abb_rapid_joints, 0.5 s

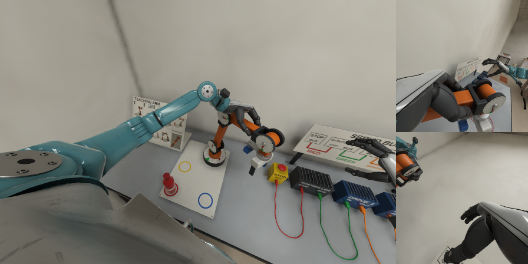R joints 43 57 -54 83 4 24 61, 588 -256 362, 62 53 -58, 44 38 81, 81, tips 15 -1 124, 21 95 125, 4 95 125. L joints 52 33 -41 92 89 -61 30, 499 58 400, -34 -72 -60, -91 41 3, 27, tips 10 -27 124, 17 -68 125, 3 -69 125. Torso joints 494. Base. Head 32 44. Camera 95 47 735, 60 38 -70, 53 -85 0
T_ROB_R: MoveAbsJ [43.1,57.1,-54.2,82.9,4.5,24.0,60.6], vmax, fine, tool0;
T_ROB_R: g_MoveTo 81.0;
T_ROB_R: Set_thumb [15.0,-1.2,124.3];
T_ROB_R: Set_index [21.2,94.9,125.2];
T_ROB_R: Set_middle [3.6,94.8,125.3];
T_ROB_L: MoveAbsJ [51.8,33.0,-41.0,91.5,89.0,-61.1,30.2], vmax, fine, tool0;
T_ROB_L: g_MoveTo 26.7;
T_ROB_L: Set_thumb [9.7,-26.8,123.7];
T_ROB_L: Set_index [17.5,-67.9,125.0];
T_ROB_L: Set_middle [3.2,-69.0,125.3];
Set_torso [494.4];
Set_base [0.0,0.0,0.0];
Set_head [31.9,44.4];

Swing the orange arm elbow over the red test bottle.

T_ROB_R: MoveAbsJ [42.3,57.6,-53.6,83.4,4.9,24.2,60.1], vmax, fine, tool0;
T_ROB_R: g_MoveTo 81.2;
T_ROB_R: Set_thumb [15.0,-1.3,124.3];
T_ROB_R: Set_index [21.7,94.3,124.9];
T_ROB_R: Set_middle [3.6,95.0,125.3];
T_ROB_L: MoveAbsJ [52.4,32.7,-38.8,91.6,95.6,-63.8,27.0], vmax, fine, tool0;
T_ROB_L: g_MoveTo 11.6;
T_ROB_L: Set_thumb [19.1,-63.4,108.1];
T_ROB_L: Set_index [20.0,-42.9,116.3];
T_ROB_L: Set_middle [4.3,-55.6,120.2];
Set_base [0.0,0.2,0.0];
